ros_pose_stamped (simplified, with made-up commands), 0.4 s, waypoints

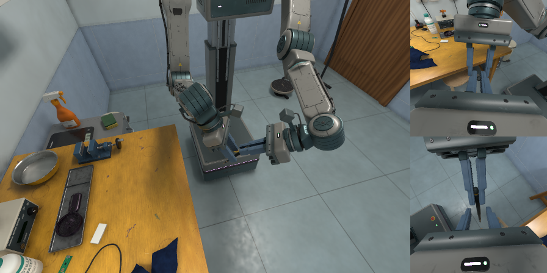R 648 -203 155, 29 44 -85, 88 -47 5, 34. L 661 -176 179, -38 -77 -52, -88 47 -5, 8. Camera 967 -362 625, -65 15 -75, 26 97 -3
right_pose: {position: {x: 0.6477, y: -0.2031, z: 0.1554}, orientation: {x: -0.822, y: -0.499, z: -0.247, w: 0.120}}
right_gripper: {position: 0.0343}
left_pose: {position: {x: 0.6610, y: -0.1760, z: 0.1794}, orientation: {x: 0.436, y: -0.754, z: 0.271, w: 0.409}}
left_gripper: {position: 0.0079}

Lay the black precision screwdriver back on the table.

right_pose: {position: {x: 0.6476, y: -0.2033, z: 0.1554}, orientation: {x: -0.823, y: -0.496, z: -0.253, w: 0.116}}
right_gripper: {position: 0.0203}
left_pose: {position: {x: 0.6607, y: -0.1767, z: 0.1792}, orientation: {x: 0.436, y: -0.754, z: 0.271, w: 0.409}}
left_gripper: {position: 0.0051}
